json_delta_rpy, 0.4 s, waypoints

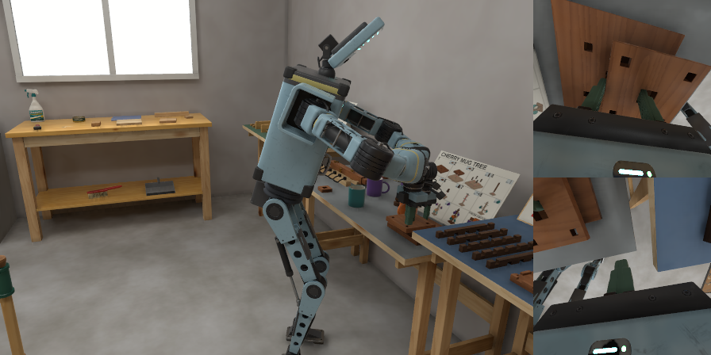R 397 -250 129, 0 1 -100, 50 -86 -1, 0. L 464 -61 59, 0 0 -100, -87 -50 0, 54. Base. Camera 180 -1663 706, -20 93 -29, 98 21 0

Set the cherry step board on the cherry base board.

{"right": {"position": {"x": 0.0, "y": -0.4, "z": 0.5}, "rotation": {"roll": 0.1, "pitch": -0.3, "yaw": 0.1}}, "left": {"position": {"x": 40.8, "y": 24.2, "z": -10.0}, "rotation": {"roll": 0.1, "pitch": 0.4, "yaw": 1.0}, "grip": 0.40}, "base": {"forward": 0.1, "left": -0.1, "turn_left": 0.0}}
